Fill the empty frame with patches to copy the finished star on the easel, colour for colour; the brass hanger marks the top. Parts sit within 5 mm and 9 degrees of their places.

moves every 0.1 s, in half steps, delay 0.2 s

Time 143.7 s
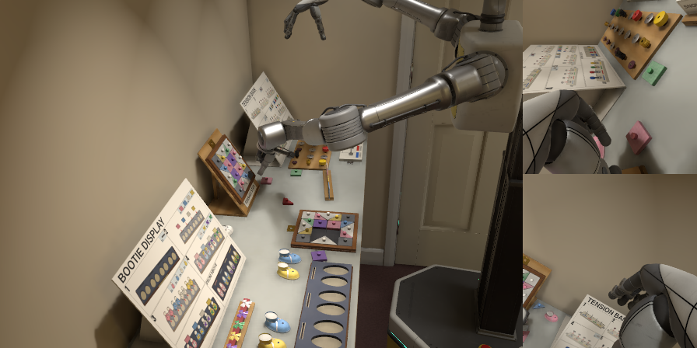C528 R536590666495600502406495533104t509490633i525612635m507613635r489613631e607566727 L491701639461592508488504401014t516471622i518427624m507453580r489457571e551628541

L448500576498430519500
L438502573497426518500
L439508550496440515500
L447518521494460513500
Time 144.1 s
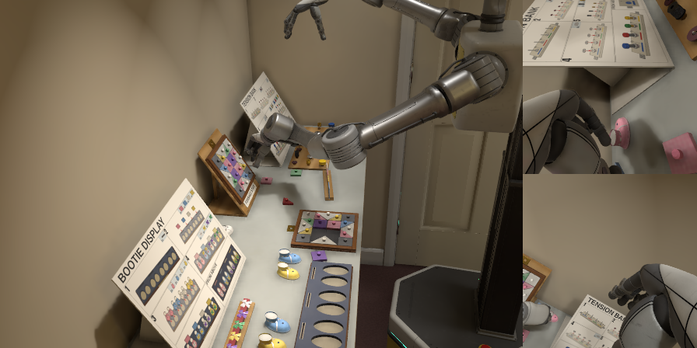C528 R536590665495600502406495533104t509490633i525612635m507613635r489613631e607566727 L480701654454588487535504406014t516471622i518427624m507453580r489457571e556647566

L457524494497478512500
L466528479499492508500
L472530475
L475526476
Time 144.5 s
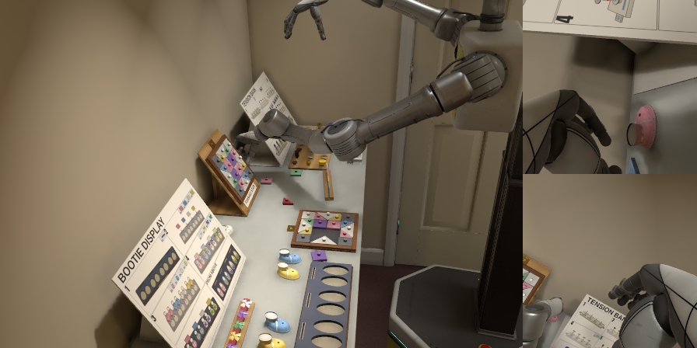C528 R536590666495600502406495533104t509490633i525612635m507613635r489613631e607566727 L469705657454584472558505419014t516471622i518427624m507453580r489457571e559649581

L483520484
L490512489
hold
L502498496
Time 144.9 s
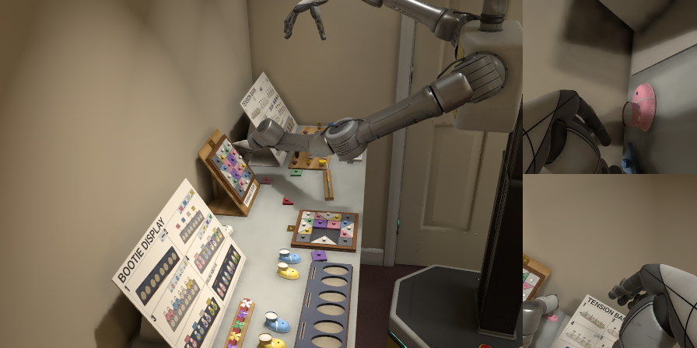C528 R536590666495600502406495533104t509490633i525612635m507613635r489613631e607566727 L464711653453584472558505419014t516471622i518427624m507453580r489457571e560650584

hold
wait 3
L503496497
L504496495
hold
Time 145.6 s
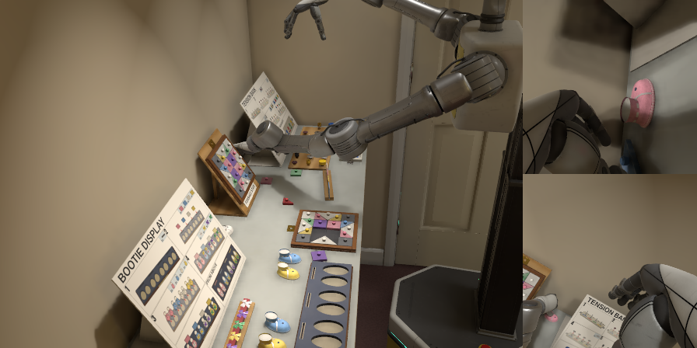C528 R536590666495600502406495533104t509490633i525612635m507613635r489613631e607566727 L463711653453584472558506419014t516471622i518427624m507453580r489457571e560650584

L503498497
hold
hold
L501510494t500497500i500503500
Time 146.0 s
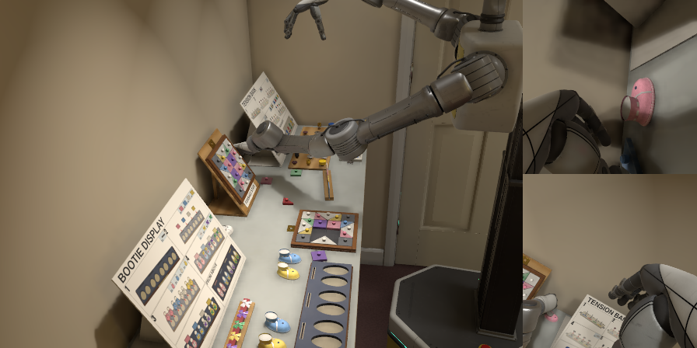C528 R536590666495600502406495533104t509490633i525612635m507613635r489613631e607566727 L463711652453584472558506419014t516471622i518427624m507453580r489457571e560650583

L496524489t501495500i501505500
L497524492t501495500
L503514497t501495500i501505500
L505504498t501495500i500505500
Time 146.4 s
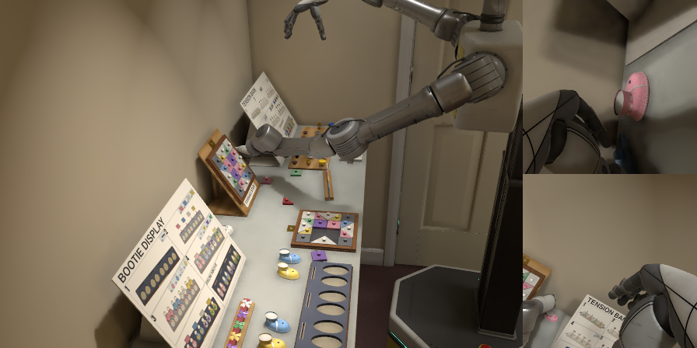C528 R536590666495600502406495533104t509490633i525612635m507613635r489613631e607566727 L462715651453584472558505419008t517467622i519432624m507453580r489457571e562651586

Lt501495500i500505500
Lt501496500i500502500
Lt501496500i500500499
Lt501496501i500499500
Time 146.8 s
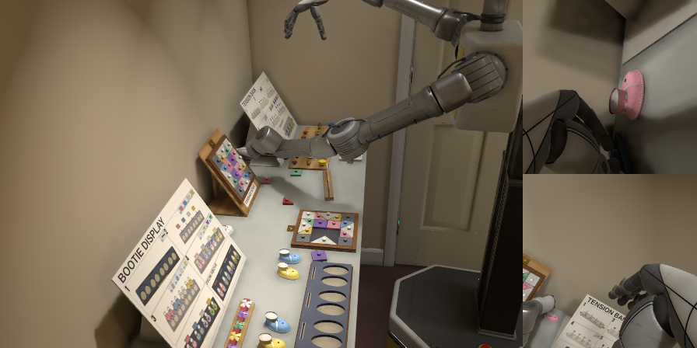C528 R536590666495600502406495533104t509490633i525612635m507613635r489613631e607566727 L462716651453584472558506419001t518461622i519436624m507453580r489457571e562652586

Lt500501500i500501500
L503500497t500499499i501505498m500500499r500500499
Lt500498499i501507498m500500496r500500497
L503498497i501504498
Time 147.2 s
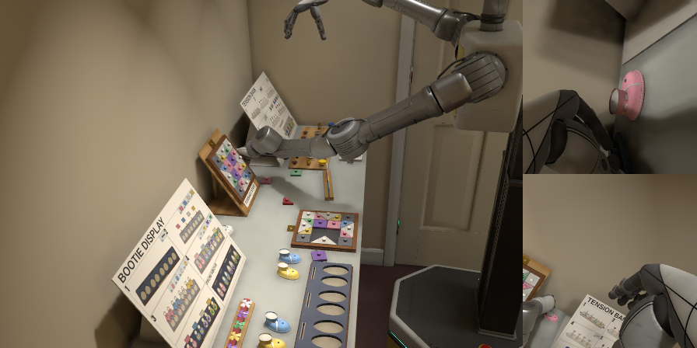C528 R536590666495600502406495533104t509490633i525612635m507613635r489613631e607566727 L462716651453584472558506419000t518460622i519436624m507453580r489457571e562652586

L505490498t500498500i500503499m500500496r500500497
L507482499i500502499m500500497r500500497
L513470506r500499498
L521464511t500499499i500501500e490488489
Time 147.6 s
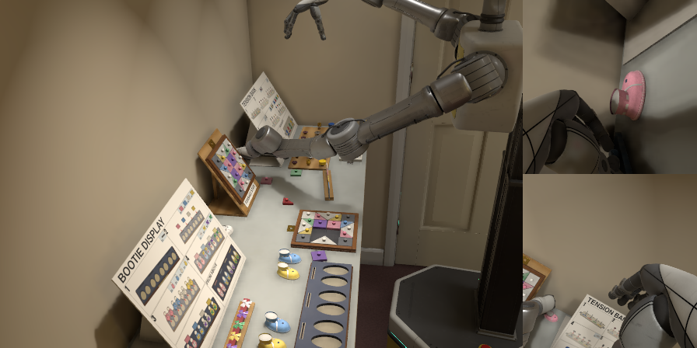C528 R536590666495600502406495533104t509490633i525612635m507613635r489613631e607566727 L462715651453584472558506419000t518460622i519437623m507453575r489457567e561651585

L531460520e490488489
L536460522m500500501
L549462512500506500500t500498500
L561466496500514500500
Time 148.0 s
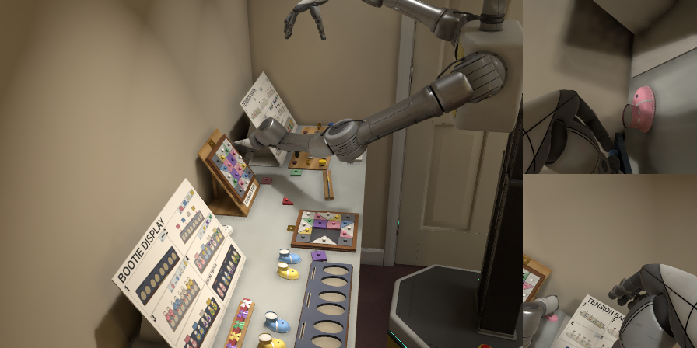C528 R536590666495600502406495533104t509490633i525612635m507613635r489613631e607566727 L468707655452583472558506419000t518461622i519437624m507453574r489456566e559650580

L579476464499524497500r500500501
L592486437499534497500e499502365
L595494415501540498500i500502499m500500501e507492346
L591500404501542498500e515480348
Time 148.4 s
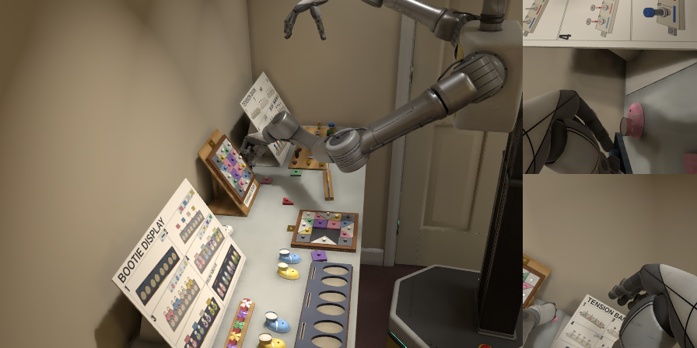C528 R536590666495600501406495533104t509490633i525612635m507613635r489613631e607566727 L483701649448583481543506410000t518460622i519436624m507453575r489456567e559652557

L585502399499544497500
L582504396499544497500t500498499
L576502393499544497500
L572504389499544497500
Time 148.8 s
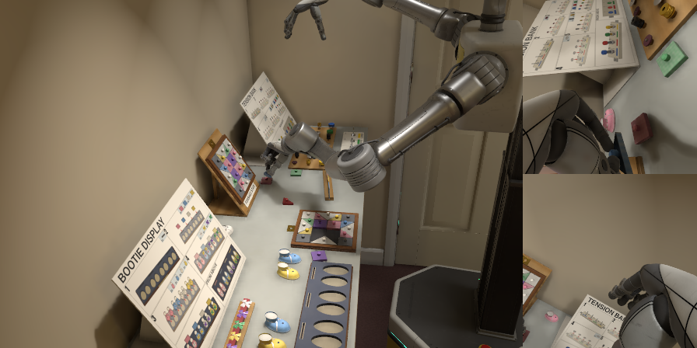C528 R536590665495600502406495533104t509490633i525612635m507613635r489613631e607566727 L501701629444583498513506401000t518460622i519437624m507453575r489456567e564646525

L567502385499544497500
L563502383499544497500
L554502384500544496500
L547502385500542496500
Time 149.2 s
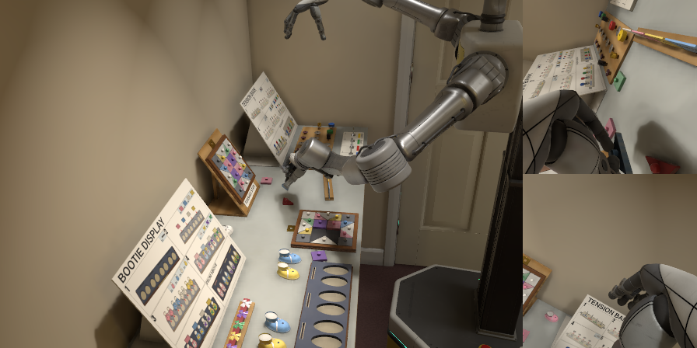C528 R536590665495600502406495533104t509490633i525612635m507613635r489613631e607566727 L516702606446583515481505402000t518460622i519436624m507453575r489456567e571627501

L541498380501540498500e494358489
L538500375501542498500e498392499
L536506370499544497500e498424506
L531510372497544497500e506468496
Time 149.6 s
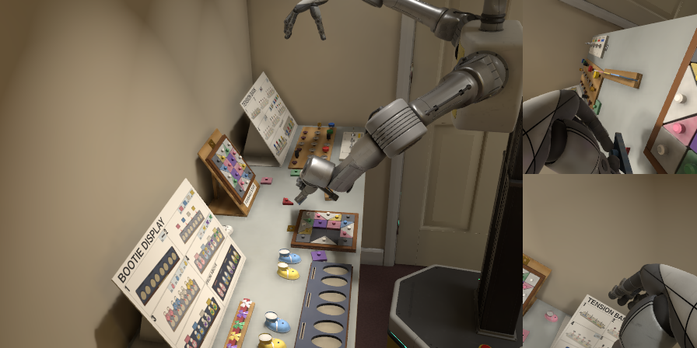C528 R536590666495600502406495533104t509490633i525612635m507613635r489613631e607566727 L525702581453582531452505413000t518460622i519436624m507453575r489456567e573600495

L523514381497542497500e511500490
L518522392497538497500e505520493
L512524427499526497500e494522504
L506524461499514497500
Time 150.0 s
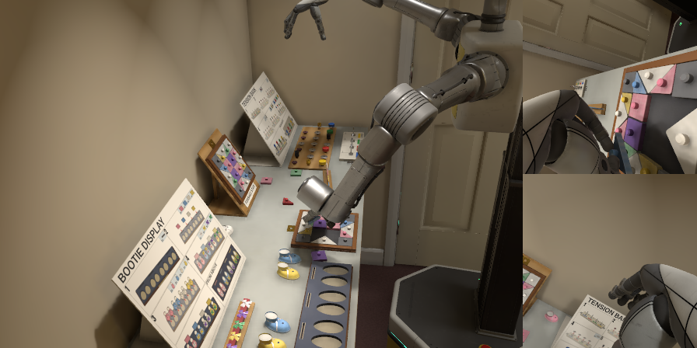C528 R536590665495600502406495533104t509490633i525612635m507613635r489613631e607566727 L531706557464583543428505430000t518460622i519436624m507453575r489456567e576597492

L502518486
hold
hold
hold
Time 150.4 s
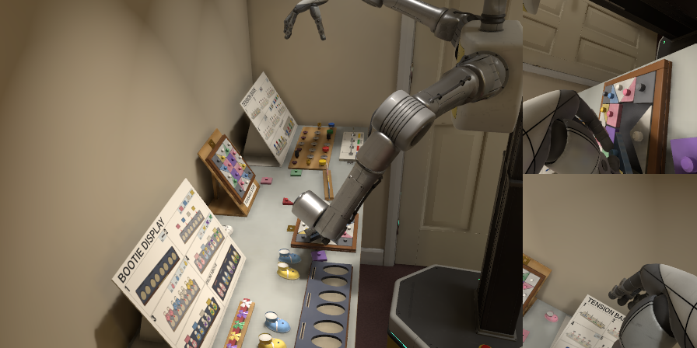C528 R535590666495600502406495533104t509490633i525612635m507613635r489613631e608566727 L531709551468583545424506435000t518460622i519436624m507453575r489456567e575600493

hold
hold
L501498503
hold
hold
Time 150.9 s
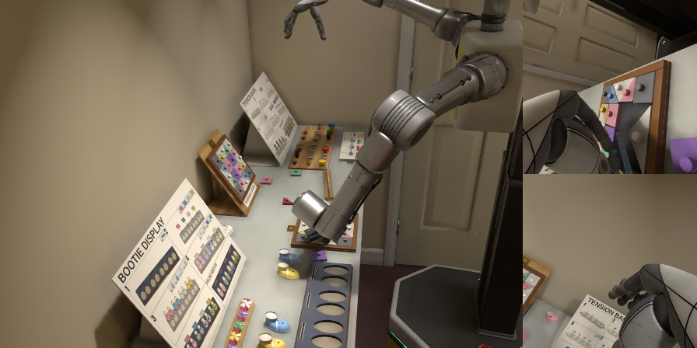C528 R536590665495600502406495533104t509490633i525612635m507613635r489613631e607566727 L531709551468584545424506435000t518460622i519436624m507453575r489456567e575600493

hold
L503504503500504500500
L502510505500508500500
L502514505
L502514501
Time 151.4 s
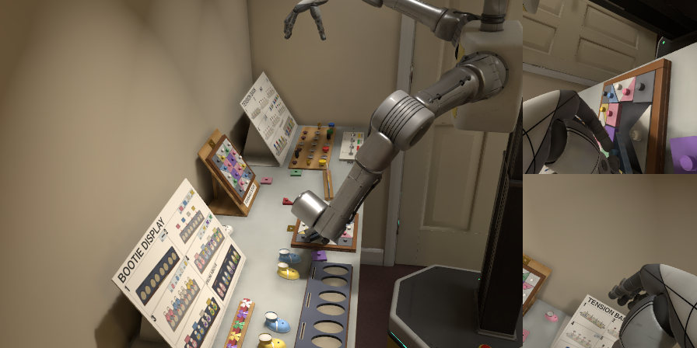C528 R536590665495600502406495533104t509490633i525612635m507613635r489613631e608566727 L531710552469584545423506437000t518460622i519436624m507453575r489456567e574601494

L503510499
L501508498
L499506497
L499504497
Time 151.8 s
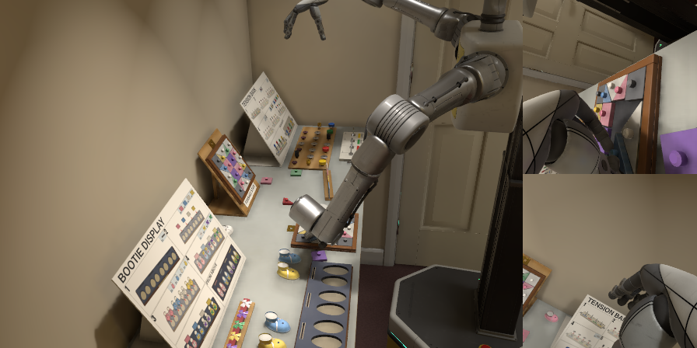C528 R536590665495600502406495533104t509490633i525612635m507613635r489613631e608566727 L531713552470584546422506438000t518460622i519436624m507453575r489456567e573603495

hold
hold
L502498501t500499500i500502500
L502498501500502500500i500501500
Lt500501500i500499500
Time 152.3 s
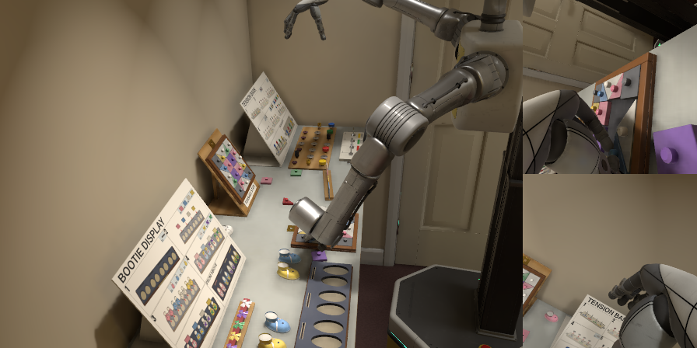C528 R536590665495600502406495533104t509490633i525612635m507613635r489613631e608566727 L531714551470584546422506438000t518460622i519436624m507453575r489456567e573604495

L502498501
Lt500501500i500499500
L502494501t500502500i500499500
L502476501t499504500i499497500
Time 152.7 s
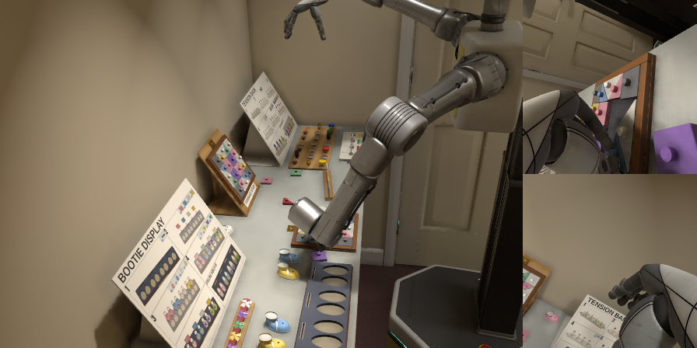C528 R536590665495600502406495533104t509490633i525612635m507613635r489613631e607566727 L531714551470584546421506438000t518461622i519435624m507453575r489456567e573604496

L501458503499504502500t499508500i499493500m500500501r500500501
L492454503498518499500t499508500m500500502r500501503e492488508
L478458506496534498500m499500504r500501503
L461468509493556497500r500500503
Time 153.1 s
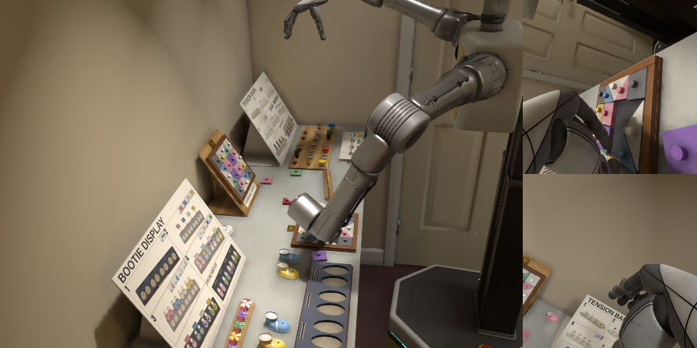C528 R536590665495600502406495533104t509490633i525612635m507613635r489613631e608566727 L530709551471584547420505441009t517466622i518430624m507453576r489456568e573600495

Re497500497 L449478513491576496500e421540597
L442488514489586495500r500500501
L442496514487586499500
L443496517487588501500m500500501
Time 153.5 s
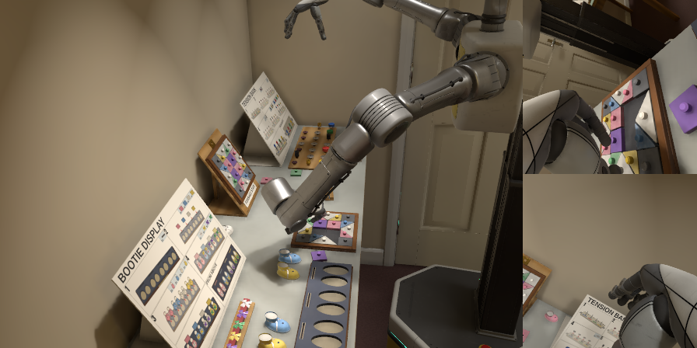C528 R535590665495600502406495533104t509490633i525612635m507613635r489613631e608566727 L522703553495586551402505481014t516470622i518427624m506453579r489456571e560606512

L447496517486588503500
L446496518487588505500
L446496518489588506500
L447496517490588509500
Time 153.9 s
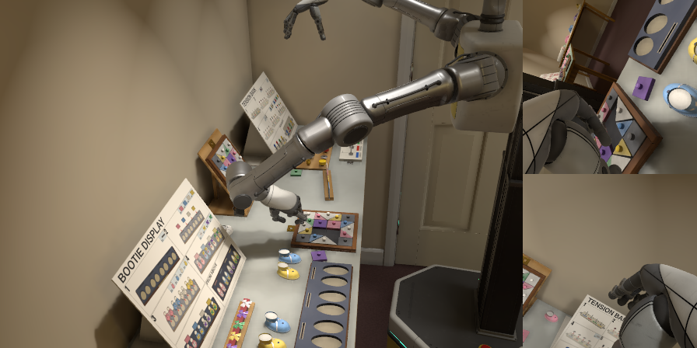C528 R536590665495600502406495533104t509490633i525612635m507613635r489613631e608565727 L511703555523590538410505543014t516470622i518427624m506454580r489457571e549616540

L448496515490588509500e495524593
L451496514491588511500e493500562
L451498512493588512500
L450496509496588514500
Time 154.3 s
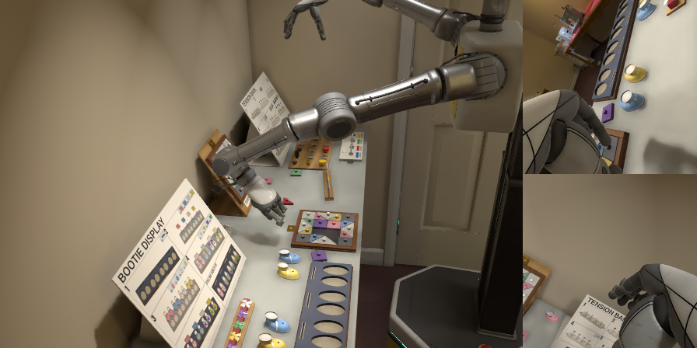C528 R536590665495600502406495533104t509490633i525612635m507613635r489613631e608566727 L499703556536592513454505589014t516470622i518427624m506454580r489457571e547619558

L450498509497590512500e494452504
L449496508499590513500e496458483
L447496508503588512500e499454476
L447496506506588511500e502452470
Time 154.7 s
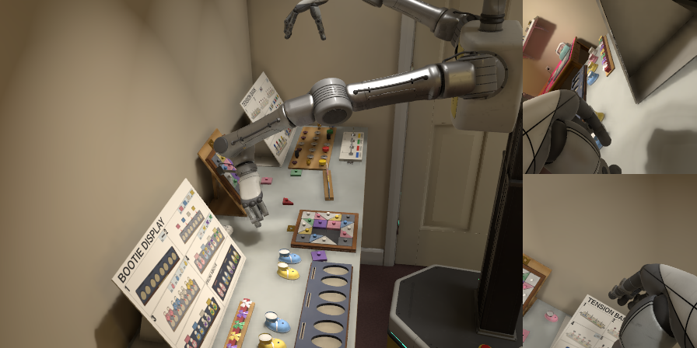C528 R536590665495600502406495533104t509490633i525612635m507613635r489613631e608565727 L487703557529595490517505598014t516470622i518427624m506454580r489457571e545608557

L449496502506588511500
L450496500507586509500
L451498498508580508500
L449498498508562506500
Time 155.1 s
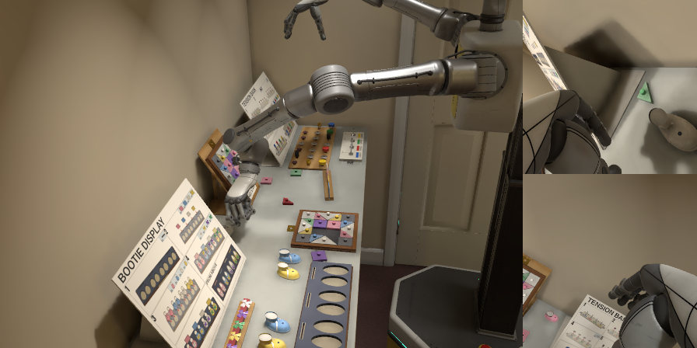C528 R536590665495600502406495533104t509490633i525612635m507613635r489613631e608565727 L475703557513597480572505569014t516470622i518427624m506454580r489457571e546598549

L448498495507540505500
L447498491503520503500
L449500487
L451504483501502503500
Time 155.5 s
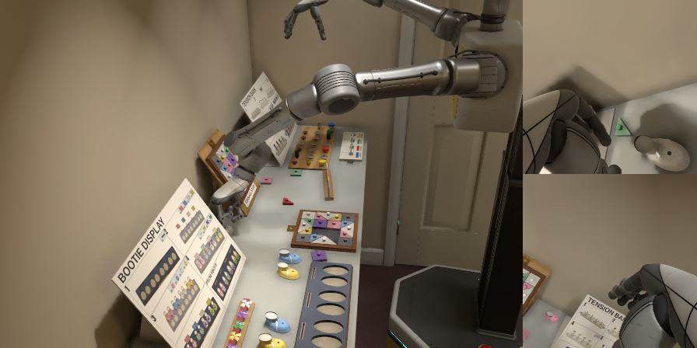C528 R536590665495600502406495533104t509490633i525612635m507613635r489613631e608565727 L463703556503598481593505536014t516470622i518427624m506454580r489457571e547600544

L453512478
L462520473
L471528472
L483534480
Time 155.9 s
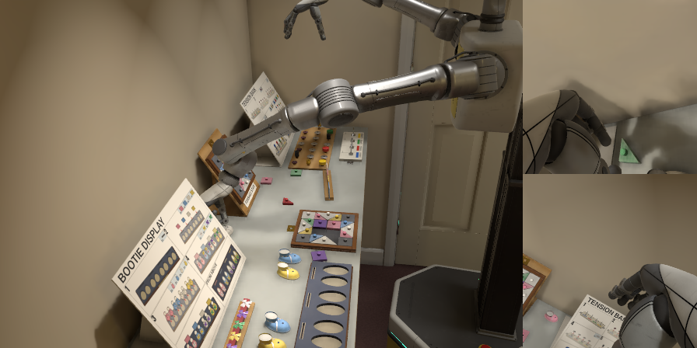C528 R536590665495600502406495533104t509490633i525612635m507613635r489613631e608565727 L452705552502598481594504535014t516470622i518427624m506454580r489457571e547613548

L496538489
L503524497
hold
hold
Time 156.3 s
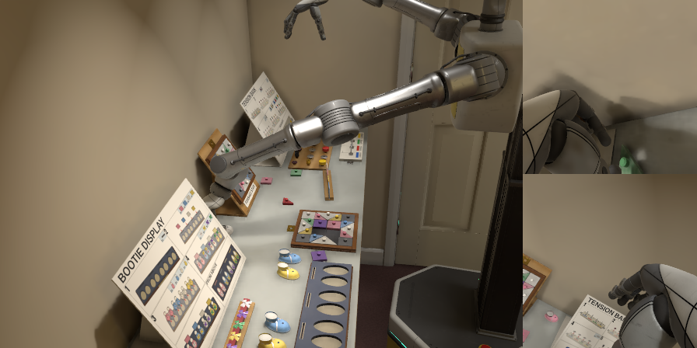C528 R536590665495600502406495533104t509490633i525612635m507613635r489613631e608565727 L448713548502598482593504535014t516470622i518427624m506454580r489457571e549626553

hold
hold
L511504500t500499500i500503499
L515512500t501496501i501506500
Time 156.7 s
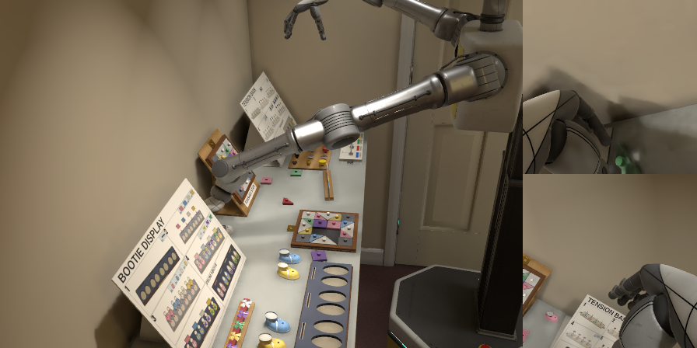C528 R536590665495600502406495533104t509490633i525612635m507613635r489613631e608565727 L447713548501598482593505535014t516470622i518427624m506454580r489457571e549627553

L513512501
L510508502t501495500i501505500
Lt501494500i500506500
L508498501i500506500
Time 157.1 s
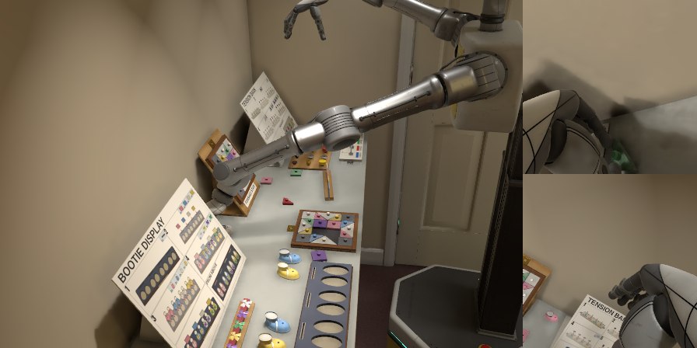C528 R536590665495600502406495533104t509490633i525612635m507613635r489613631e608565727 L448716548501598482593505535007t517467623i519432624m506454580r489457571e549629554

Lt501495500i501505500
Lt501495500i501506500
Lt500499500i500501500
Lt500497498i500503498m500499499r500500499
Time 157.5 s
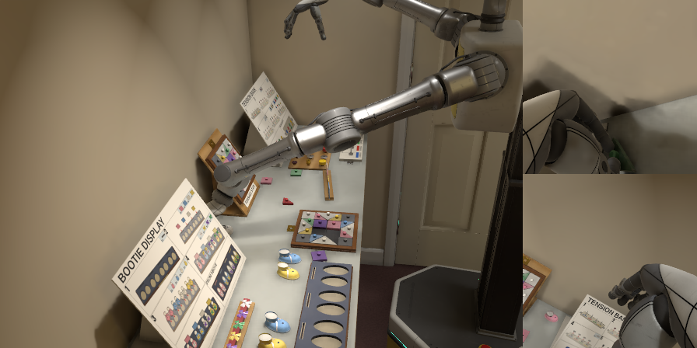C528 R536590665495600502406495533104t509490633i525612635m507613635r489613631e608565727 L448716548501598482593505535000t518461623i519438624m506454580r489457571e550630554

Lt500495498i500504497m500500497r500500497
Li501505498m500500496r500500497
L510492502i501504499r500500497
L510472502t500496499m500500497r500500497
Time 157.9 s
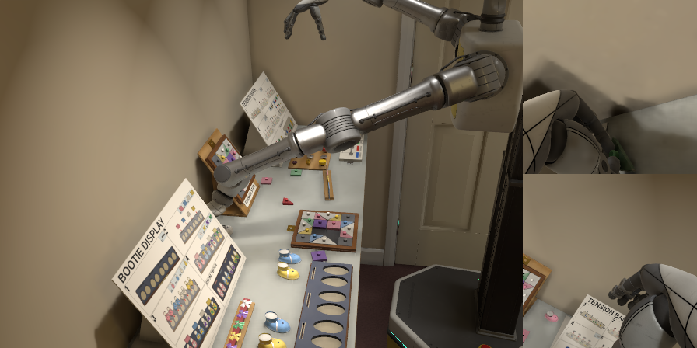C528 R536590665495600502406495533104t509490633i525612635m507613635r489613631e608565727 L448716548501598482593505535000t518461622i519439623m507453577r489457569e550630554

L511450505500498500500t500497499i500503499m500500497
L525442517500488500500r500499498
L549448532500476500500
L581458539501462498500r500499500
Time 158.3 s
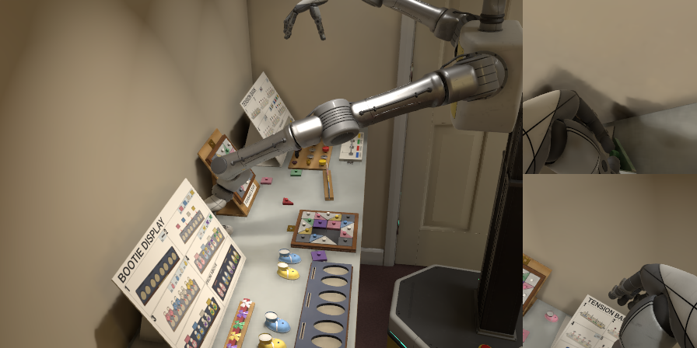C528 R535590665495600502406495533104t509490633i525612635m507613635r489613631e608565727 L450709549501598482592506538000t518461622i519438624m507453574r489456566e547617549

L606468537499450497500i500502499m500500501r500500501
L622482526499442497500t500498499
L627492513499440497500
L628496505500442496500m500500501r500500501e502480490
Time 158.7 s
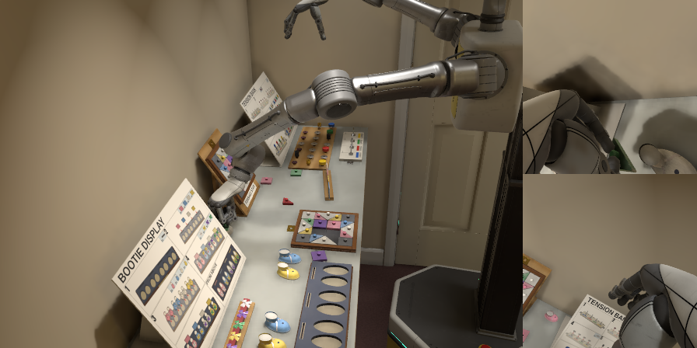C528 R536590666495600502406495533104t509490633i525612635m507613635r489613631e608565727 L470703556506599484574506567000t518461622i519438624m507453574r489456566e546599548

L629496499498442495500e504494480
L629498492498440495500e504496480
L628498490500440496500
L627498487500440496500
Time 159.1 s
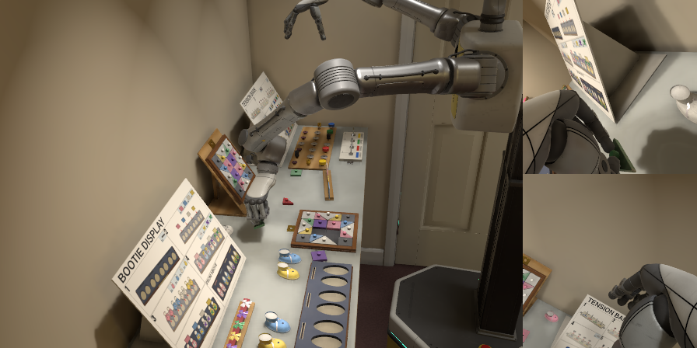C528 R536590665495600502406495533104t509490633i525612635m507613635r489613631e608565727 L498703556512599489540506592000t518461622i519438624m507453575r489456567e547593543

L629500484500440496500
L628502481500440496500
L626508480500442496500
L615514480500446496500e513516460
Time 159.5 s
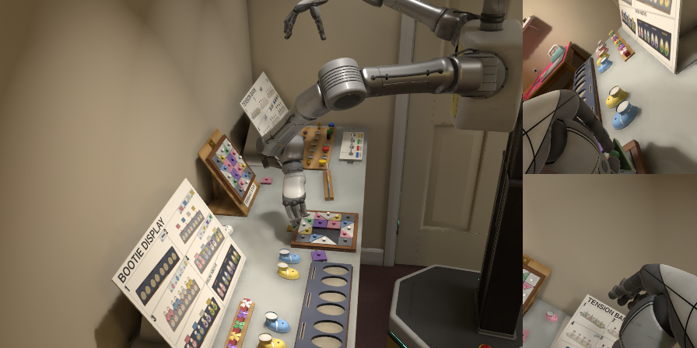C528 R536590665495600502406495533104t509490633i525612635m507613635r489613631e608565727 L525703552516599495497505600000t518461622i519438624m507453575r489456567e550592533

L601518482500452496500e512516466
L567522490499468497500
L537524494501482498500
L516514498
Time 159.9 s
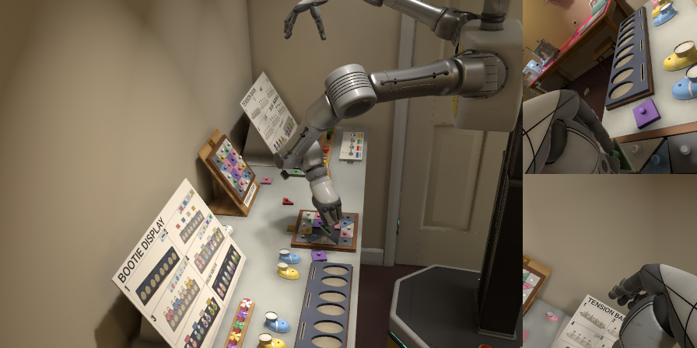C528 R536590665495600502406495533104t509490633i525612635m507613635r489613631e608566727 L545707549517599500465506594000t518461622i519438624m507453575r489456567e553594525

L508504501501498498500
hold
hold
L502506501
